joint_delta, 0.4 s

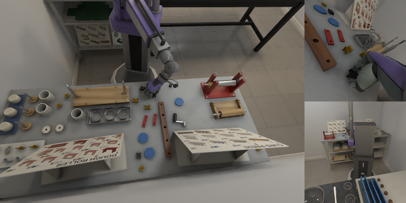R joints -40 78 66 -37 -81 99, 541 263 879, 0 0 -100, 61 -79 0, 20, tips 15 28 122, 21 62 123, 4 64 123, -13 83 120, -28 84 106. Torso joints 696. Base. Camera 992 273 1705, -44 -1 -90, -16 98 7

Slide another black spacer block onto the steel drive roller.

R493539500551490381485t501506498i500497499m500498500r500500500l500500500 B500500500
